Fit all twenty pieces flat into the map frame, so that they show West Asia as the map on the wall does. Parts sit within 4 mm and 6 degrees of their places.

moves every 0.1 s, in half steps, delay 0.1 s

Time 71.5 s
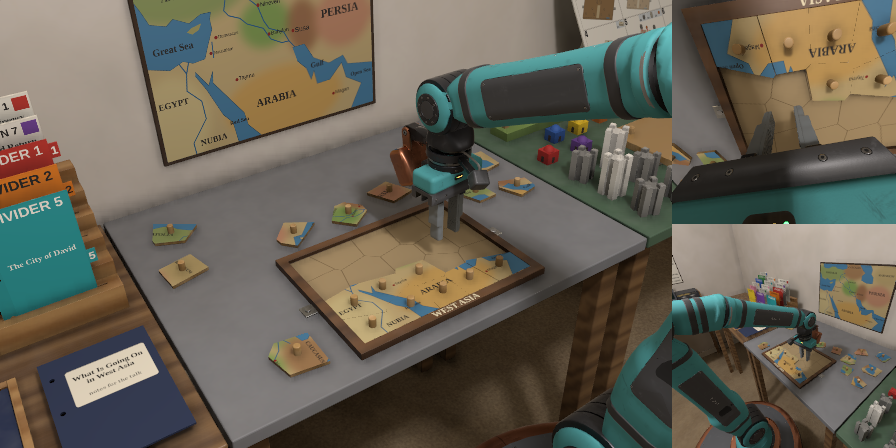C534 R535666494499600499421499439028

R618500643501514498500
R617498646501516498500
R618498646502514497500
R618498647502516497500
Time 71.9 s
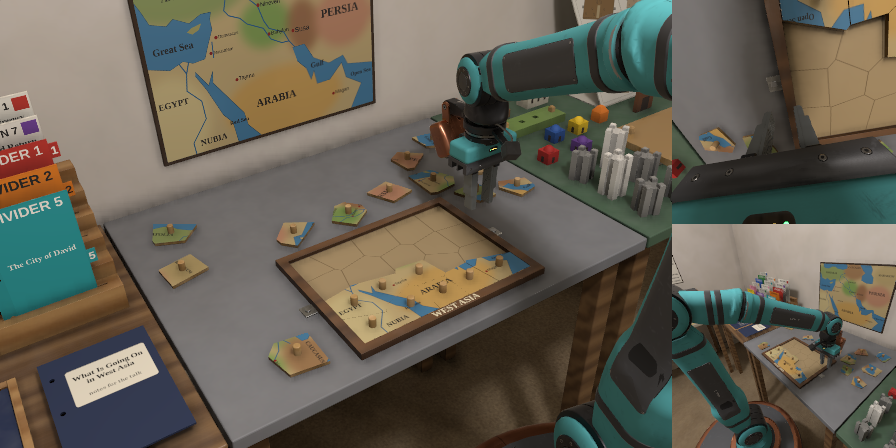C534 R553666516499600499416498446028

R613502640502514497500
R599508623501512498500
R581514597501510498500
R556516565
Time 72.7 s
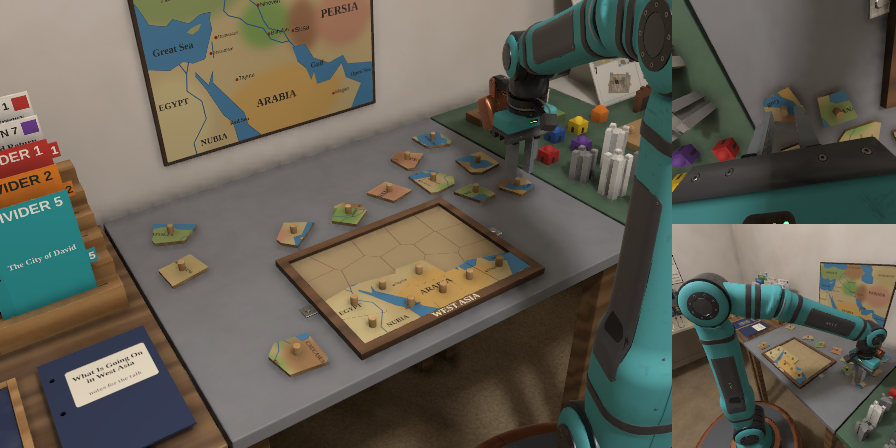C534 R575670544500600499411499454028

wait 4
R498498499
R498500499
hold
hold
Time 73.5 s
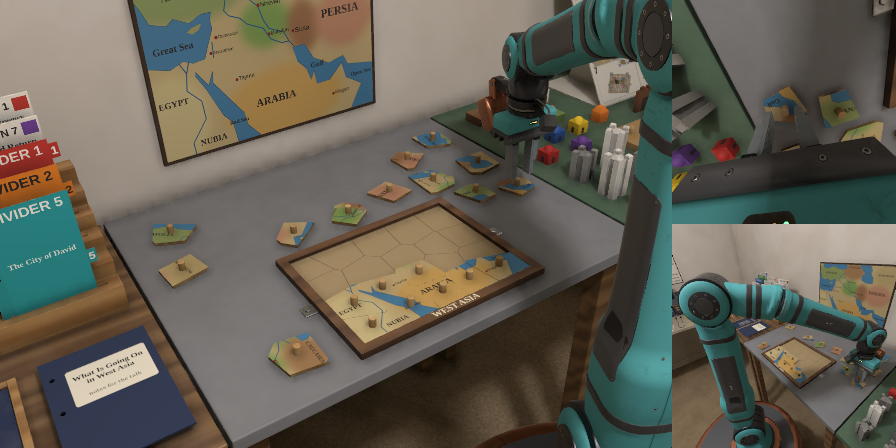C534 R575670544500600500411500454028

hold
R498512499
R497526501
R497532501
R498528499
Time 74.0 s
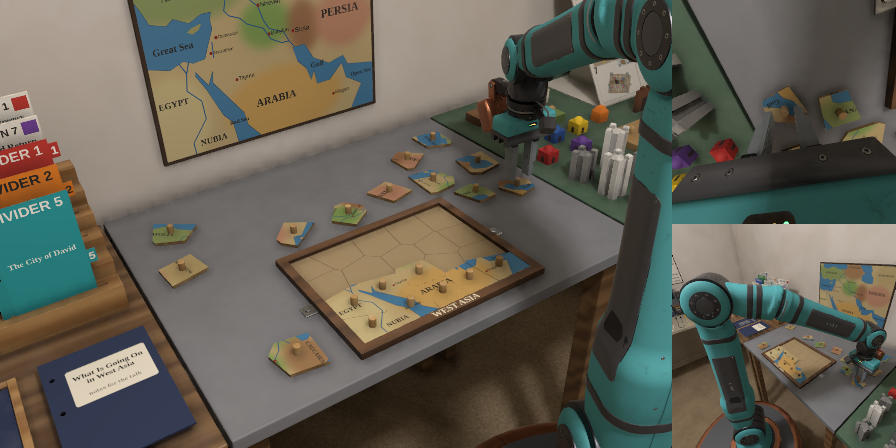C534 R575672544500600500411500454028

R499518497
hold
hold
R500498500502500501472
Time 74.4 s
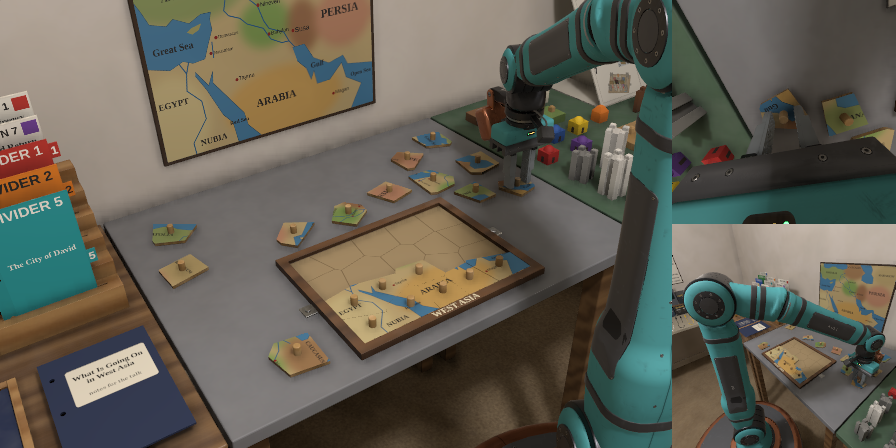C534 R575676544500600500411500454028

hold
hold
hold
hold
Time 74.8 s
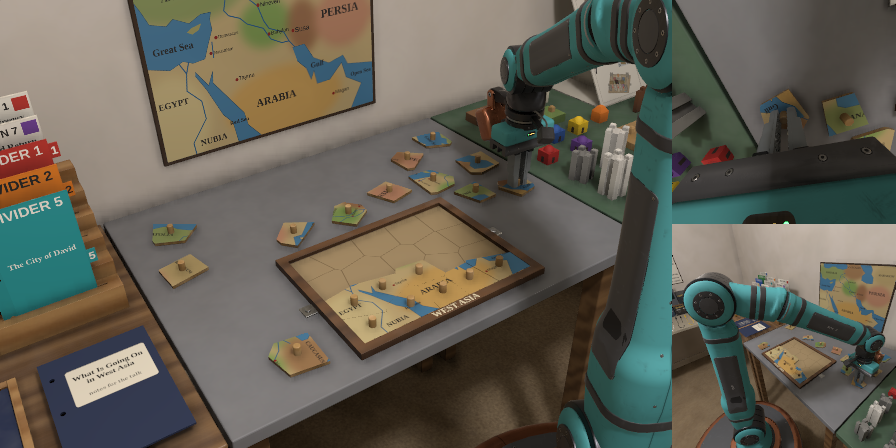C534 R575676544500600500411500454010

hold
R499472497
R498446495
R489434481500502500500
R475440460500504500500
R447460423498506499500
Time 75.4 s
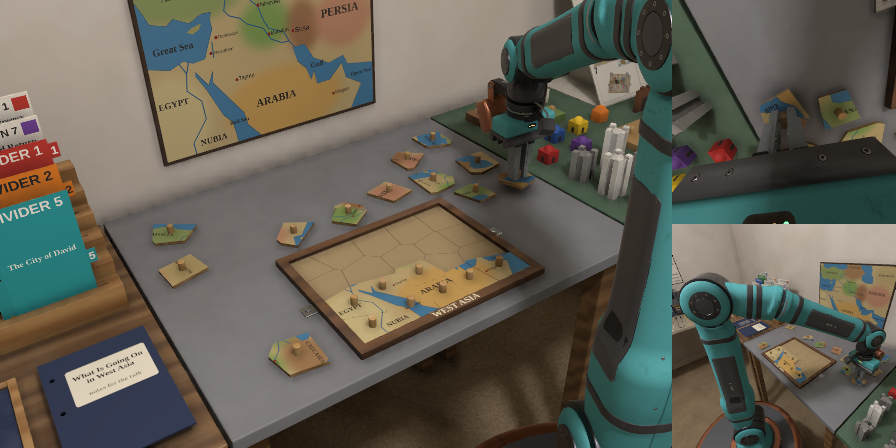C534 R574670544500600500411500454010

R422476389500508500500
R405490364500510500500
R396496352500512500500
R395498347499512502500
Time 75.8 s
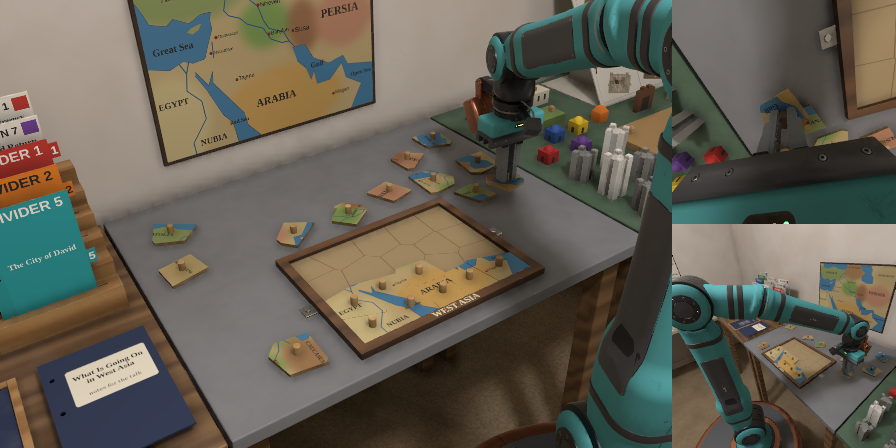C534 R564665530500600500409501458010

R394500345499512502500
R394500346499512502500
R396502347499512502500
R407510365497510501500
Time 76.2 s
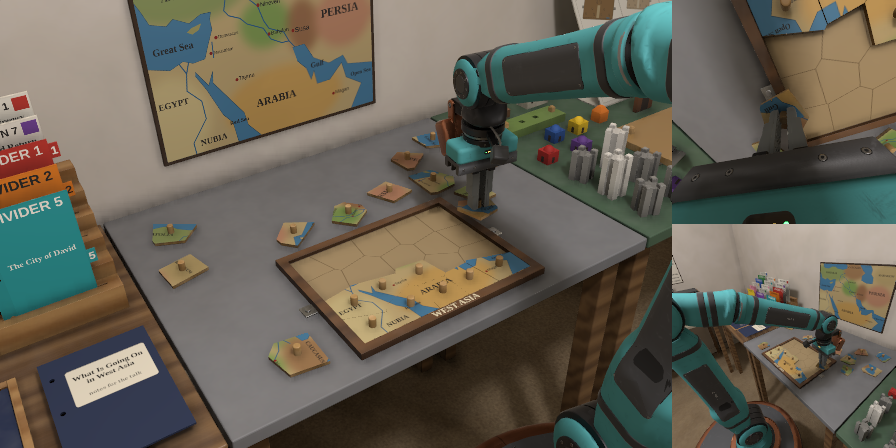C534 R548665507501600501407501464010

R423520386497508501500
R446524419497506501500
R465524448
R482520471
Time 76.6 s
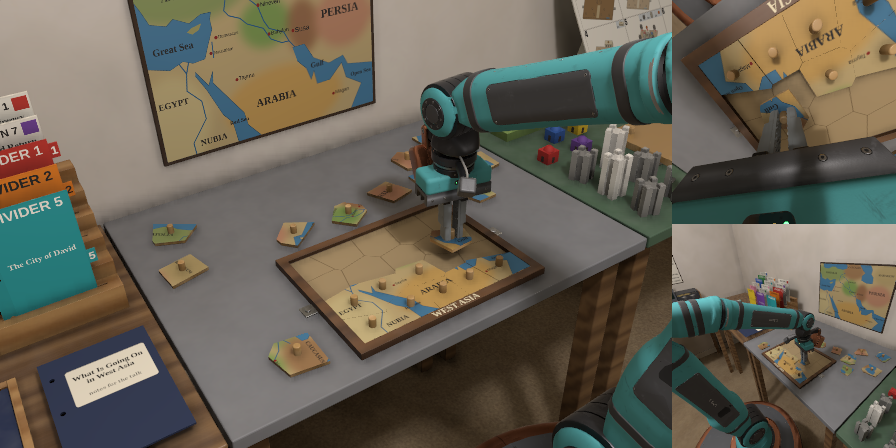C534 R535668488501600500405501468010

R492516487
hold
R499504497
hold
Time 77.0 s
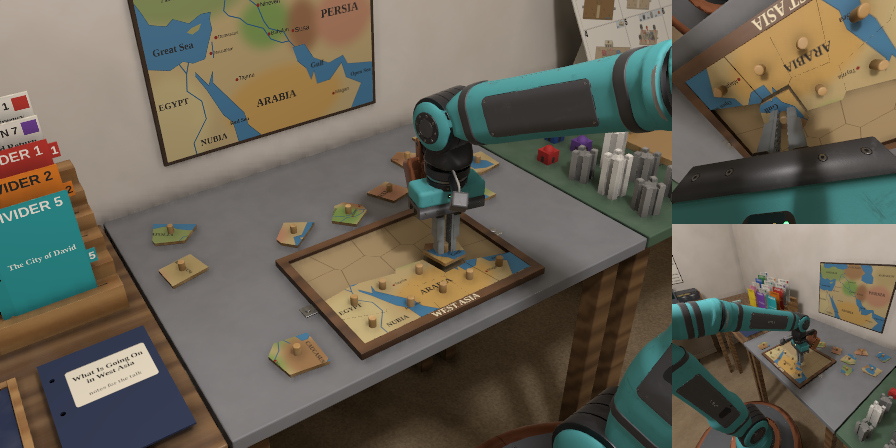C534 R533671485500600500405500469010

hold
hold
R501502498
R501506498
R501512498
